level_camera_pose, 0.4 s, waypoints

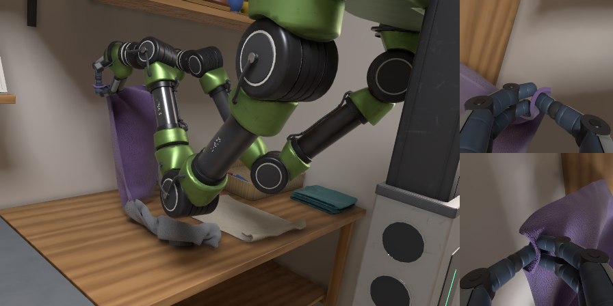R -212 137 1277, -53 69 48, 43 72 -55, 0, tips 0 -9 143, 12 9 145, -12 8 144. L -337 136 1139, -53 69 49, -68 -69 25, 0, tips 0 6 142, 12 -8 144, -12 -11 146. Base. Camera 533, 3 23 97, 99 -13 0
R447534569447569548543572445000t500500500i500500500m500500500 L416534535447569549432431525000t500500500i500500500m500500500 B500500500

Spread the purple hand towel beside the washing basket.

Rt500518490i500484493m500487494 L415534534447569549432431525000t500483491i500514493m500518492 B500492500
